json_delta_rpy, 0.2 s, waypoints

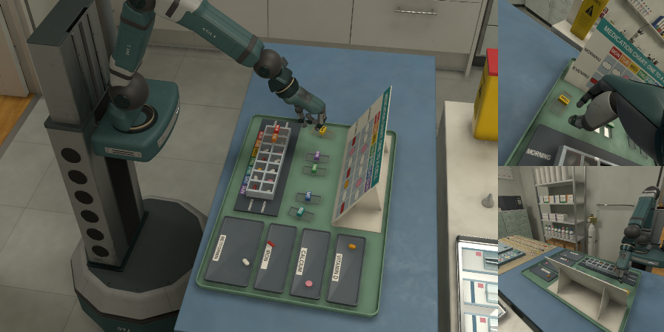R 588 6 55, 1 10 -99, 99 -17 0, 11, tips 15 28 125, 16 65 125, 6 44 74. Base. Camera 780 -1377 1275, -19 69 -70, 97 23 -3

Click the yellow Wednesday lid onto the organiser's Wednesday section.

{"arm": {"position": {"x": 16.5, "y": 11.1, "z": -5.0}, "rotation": {"roll": 1.9, "pitch": -0.7, "yaw": -2.0}, "grip": 0.11, "thumb": {"thumb_x": -0.1, "thumb_y": 0.1, "thumb_z": 0.0}, "index": {"index_x": -0.7, "index_y": 0.3, "index_z": -0.3}, "middle": {"middle_x": 0.4, "middle_y": -0.5, "middle_z": -0.1}}}
